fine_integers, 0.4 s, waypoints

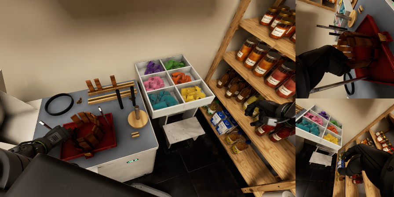R 453 -260 302, -1 1 -100, 99 17 -1, 26, tips 13 20 105, 19 59 105, 5 59 105, -8 34 56, -18 32 50. L 232 439 155, 27 50 -82, -89 45 -2, 9, tips 12 -27 104, 20 -49 105, 5 -49 105, -9 -35 47, -18 -35 43. Base. Head 17 52. Camera 122 22 721, 58 18 -79, 29 -96 0
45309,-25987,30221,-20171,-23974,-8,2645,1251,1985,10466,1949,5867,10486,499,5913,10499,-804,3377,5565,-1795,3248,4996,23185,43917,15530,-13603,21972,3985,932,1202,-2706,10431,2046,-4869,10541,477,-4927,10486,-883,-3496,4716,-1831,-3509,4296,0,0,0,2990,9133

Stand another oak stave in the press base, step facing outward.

45330,-25977,30214,-20170,-23970,-10,2665,1265,1969,10468,1947,5873,10484,495,5843,10495,-805,3378,5576,-1775,3251,5002,23492,44031,15138,-13763,21852,4160,0,1430,-4103,9943,1878,-4070,10258,453,-4358,10227,-901,-3516,4694,-1775,-3428,4355,-4,4,-1,2971,9133
